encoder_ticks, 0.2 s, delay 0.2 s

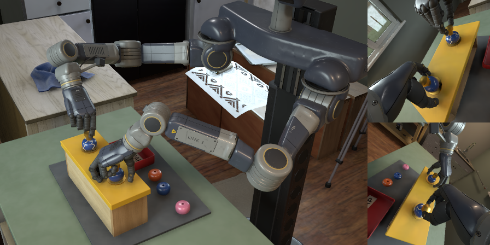R joints 40 88 -65 54 108 -93 -63, 576 -233 201, 0 0 -100, 17 99 0, 11, tips 15 29 124, 15 64 125, 6 45 62, -10 42 56, -22 42 51. L joints 8 82 -69 65 67 -68 10, 602 -61 152, 0 -1 -100, -73 69 -1, 67, tips 14 -5 124, 23 -86 125, 6 -86 125, -10 -40 64, -21 -39 58. Torso joints 524. Base. Camera 1108 769 957, -56 -62 -54, -75 66 3
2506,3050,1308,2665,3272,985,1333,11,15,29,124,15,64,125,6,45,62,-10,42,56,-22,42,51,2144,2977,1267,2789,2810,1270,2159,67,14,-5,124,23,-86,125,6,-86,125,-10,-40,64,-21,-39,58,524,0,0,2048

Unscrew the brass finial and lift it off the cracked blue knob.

2507,3048,1307,2667,3268,991,1338,15,15,25,124,15,68,125,6,45,63,-10,42,56,-22,42,51,2147,2960,1256,2791,2801,1282,2157,66,15,-7,124,24,-87,126,6,-87,125,-10,-40,65,-22,-39,57,524,0,0,2048
